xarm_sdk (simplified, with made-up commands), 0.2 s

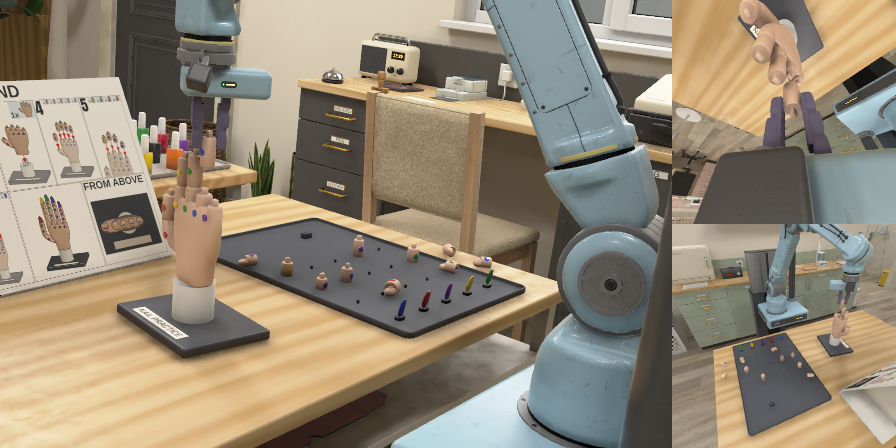R 545 155 253, 0 0 -100, -56 -83 0, 17. Base. Camera -269 901 466, 60 -75 -27, -76 -64 10
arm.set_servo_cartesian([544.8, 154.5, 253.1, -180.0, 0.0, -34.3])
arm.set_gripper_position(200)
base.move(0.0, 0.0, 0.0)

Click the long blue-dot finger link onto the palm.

arm.set_servo_cartesian([544.8, 155.5, 242.1, -179.8, 0.0, -34.3])
arm.set_gripper_position(0)
base.move(0.0, -0.1, 0.0)
